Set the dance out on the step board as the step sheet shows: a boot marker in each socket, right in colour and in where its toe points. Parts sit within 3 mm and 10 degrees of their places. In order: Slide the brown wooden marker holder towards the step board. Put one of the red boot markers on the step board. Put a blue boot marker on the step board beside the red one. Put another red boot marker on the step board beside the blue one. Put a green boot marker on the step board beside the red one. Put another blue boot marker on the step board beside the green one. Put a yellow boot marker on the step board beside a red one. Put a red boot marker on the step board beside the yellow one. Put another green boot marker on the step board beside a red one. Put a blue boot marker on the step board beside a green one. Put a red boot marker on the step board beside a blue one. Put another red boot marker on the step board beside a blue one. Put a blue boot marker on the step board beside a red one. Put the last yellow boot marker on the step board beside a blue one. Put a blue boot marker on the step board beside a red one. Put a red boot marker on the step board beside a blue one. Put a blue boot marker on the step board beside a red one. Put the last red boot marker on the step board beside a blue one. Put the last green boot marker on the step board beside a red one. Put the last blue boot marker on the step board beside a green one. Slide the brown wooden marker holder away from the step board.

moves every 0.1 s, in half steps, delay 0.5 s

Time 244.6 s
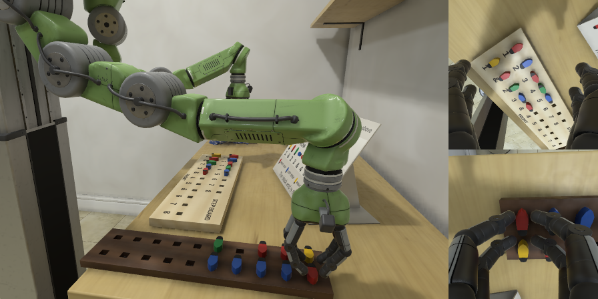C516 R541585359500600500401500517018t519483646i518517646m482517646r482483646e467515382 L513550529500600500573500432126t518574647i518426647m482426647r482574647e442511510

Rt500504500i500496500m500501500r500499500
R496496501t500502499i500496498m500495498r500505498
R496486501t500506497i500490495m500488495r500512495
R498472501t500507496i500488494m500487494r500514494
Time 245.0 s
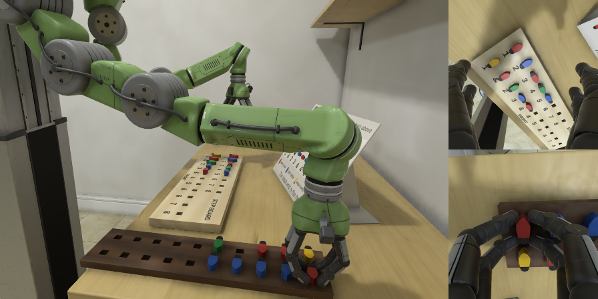C516 R541589358500600500402500518009t519488646i518513646m482514646r482487647e468515381 L513550529500600500573500432126t518574647i518426647m482426647r482574647e442511510

R498456501i500490496m500488495r500512495
R497446503
R492452513500506500500i500490496m500488495r500513494
R488464529500516500500t499508497i500488495m500486495r500515494
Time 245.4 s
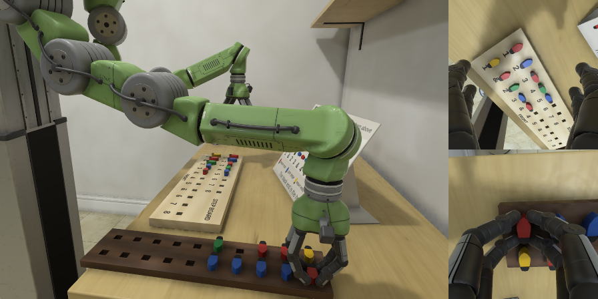C516 R541589358500600500402500518005t519490647i518511646m482513647r482488647e467515381 L513550529500600500573500432126t518574647i518426647m482426647r482574647e442511510

R481474552500528500500t499509496i500486494m500485494r500516493
R473482574501536502500t500510496m500484493r500517492
R463492596501540502500
R457498610501542502500
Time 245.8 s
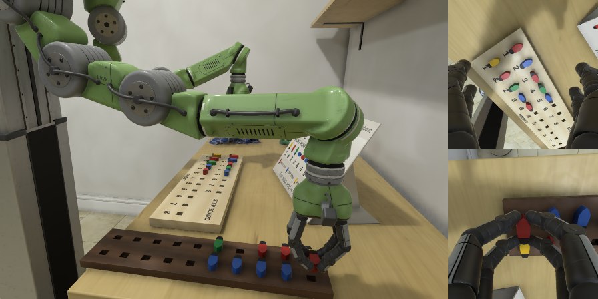C516 R541579359500600500402500518004t519490646i518510646m482512646r482489647e466514382 L513550529500600500573500432126t518574647i518426647m482426647r482574647e442511510

R457500616501542502500
R456500619501542502500
R457500616501542502500
R457502616501542502500
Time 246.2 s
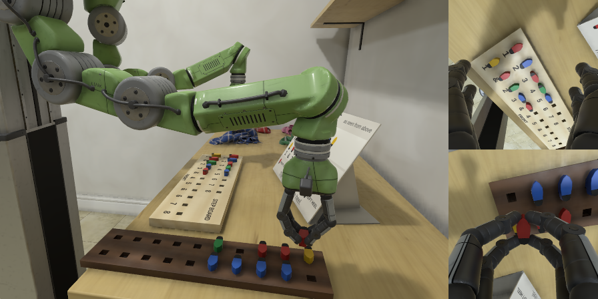C516 R536574372501600500408501540003t519491646i518510646m482512646r482490646e459520390 L513550529500600500573500432126t518574647i518426647m482426647r482574647e442511510

R455502617503542501500
R455500617503542501500
R455500617501542502500
R457500616501540502500
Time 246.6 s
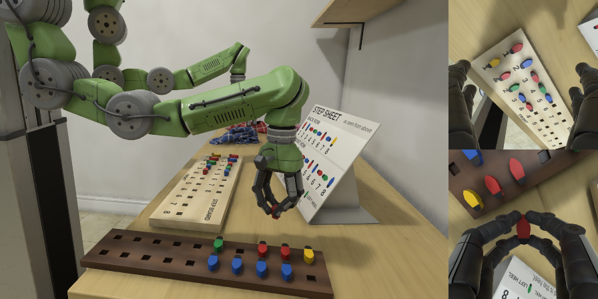C516 R527574397501600499425501567003t519491646i518510646m482512646r482490646e450527401 L513550529500600500573500432126t518574647i518426647m482426647r482574647e442511510

R457500616502540499500
R458500614502542499500
R458500614503542501500
R458500612503540501500
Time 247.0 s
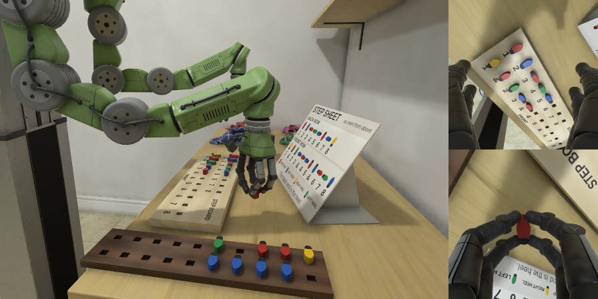C516 R518574423500600499450501587003t519491646i518510646m482512646r482490646e444531410 L513550529500600500573500432126t518574647i518426647m482426647r482574647e442511510

R462512598502540499500
R467526582502540499500
R476534558502532499500
R486534534502520499500
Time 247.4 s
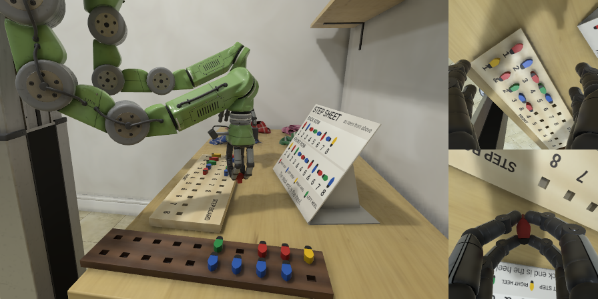C516 R509574449500600499480501598003t519491646i518510646m482512646r482490646e441533420 L513550529500600500573500432126t518574647i518426647m482426647r482574647e442511510

R494522514502510499500
hold
Rt499508496i500489495m500486494r500514494
Rt499506497i500491496m500488495r500511495
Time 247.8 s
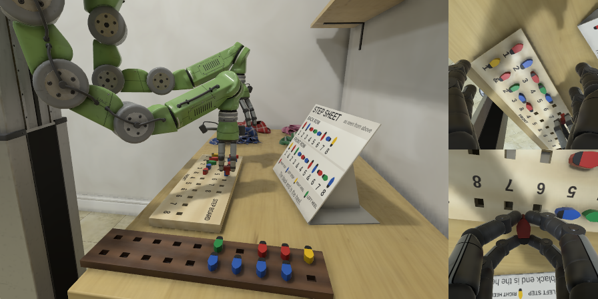C516 R502578470500600499510501599003t519491646i518510646m482512646r482490646e440535427 L513550530500600500573499432126t518574647i518426647m482426647r482574647e442511510

hold
hold
Rm500489495
R499498496
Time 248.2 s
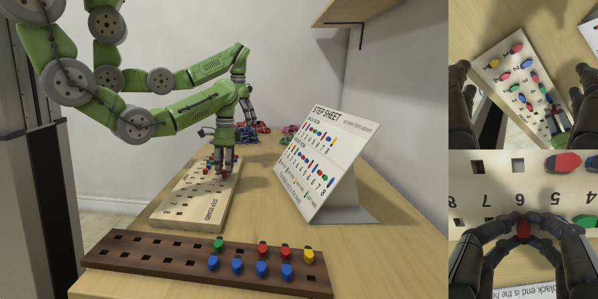C516 R501582473500600499517501599003t519491646i518510646m482512646r482490646e440536428 L513550529500600500573499432126t518574647i518426647m482426647r482574647e442511510

hold
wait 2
R495500497
R494502495
R494506494
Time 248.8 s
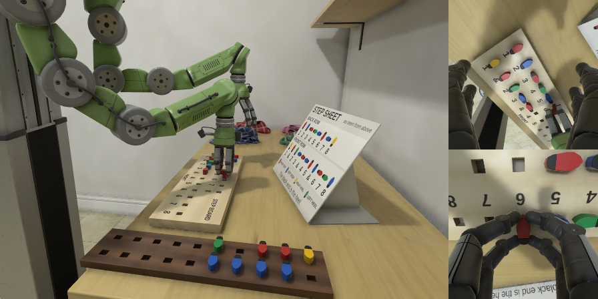C516 R501582473500600500517500599004t519490646i518510646m482512646r482489646e440536428 L513550530500600500573499432126t518574647i518426647m482426647r482574647e442511510

R496508495
R497510497
R497510499
R497510499
R497510499t500507497m500488496r500513495
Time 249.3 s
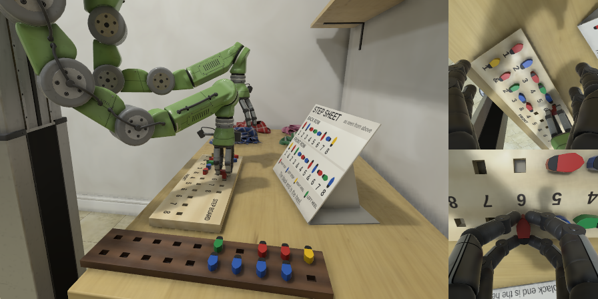C516 R501583472500600500517500599004t519490646i518510646m482512646r482489646e440536428 L513550530500600500573499432126t518574647i518426647m482426647r482574647e442511510

R497510499t500508496i500489496m500487495r500514494
R497508499
Rm500486494
Rt499509496i500487494m500484493r500516493
